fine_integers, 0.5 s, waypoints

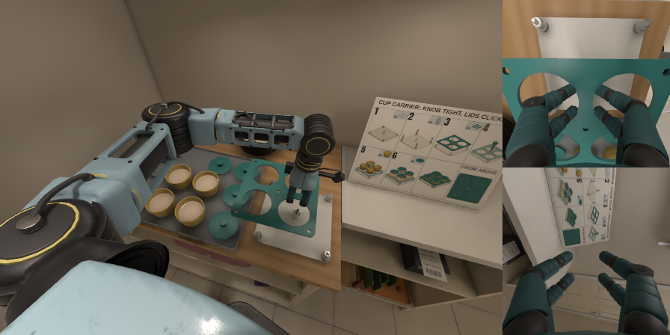R 472 -375 630, 98 8 -20, 20 2 98, 36, tips 19 -26 131, 19 26 131, -19 26 131, -19 -26 131. L 450 89 533, -1 0 -100, -97 -25 1, 23, tips 18 19 130, 19 -21 131, -19 -20 131, -19 19 131. Base. Head 32 49. Camera 120 40 1009, 56 34 -75, 52 -85 0
47169,-37549,62960,13123,14281,11597,3570,1856,-2608,13127,1857,2582,13130,-1857,2580,13128,-1857,-2617,13097,45045,8893,53298,24797,-19217,-185,2316,1800,1878,13026,1857,-2058,13069,-1857,-1995,13060,-1857,1906,13057,0,0,0,5500,8512

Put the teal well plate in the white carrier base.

47150,-37562,62949,13120,14288,11613,3552,1856,-2577,13141,1857,2608,13136,-1857,2608,13134,-1857,-2643,13102,45923,2135,49740,24842,-19243,-37,832,1903,668,12603,1857,-34,12322,-1857,-44,12314,-1857,73,12318,-7,7,0,5494,8508
